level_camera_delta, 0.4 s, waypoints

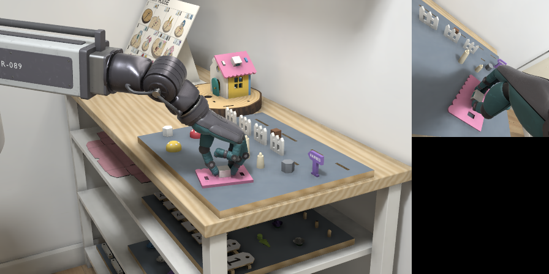R 23 468 1039, 0 100 0, 98 0 20, 19, tips 15 29 122, 23 63 123, 7 63 123, -8 29 73, -17 30 64. Base. Camera 505, -1 36 93, 100 3 0

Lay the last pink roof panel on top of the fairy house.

R501476504500500500485t502522492i498488497m499489495r500498494l501499495 B500500500
